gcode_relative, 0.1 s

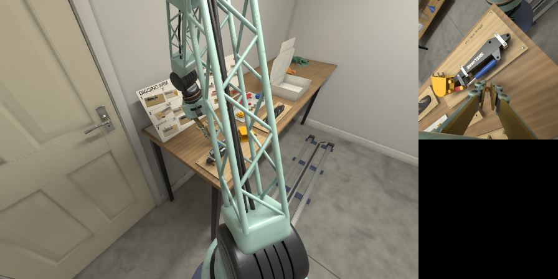R 471 -378 67, -27 -22 -94, 68 65 -35, 12. Base. Head -49 42. Camera 35 147 659, 49 -56 -67, -75 -66 0

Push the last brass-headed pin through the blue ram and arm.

G91 G1 X-4.6 Y8.9 Z5.6 A1.6 B6.3 C8.1 S0.0
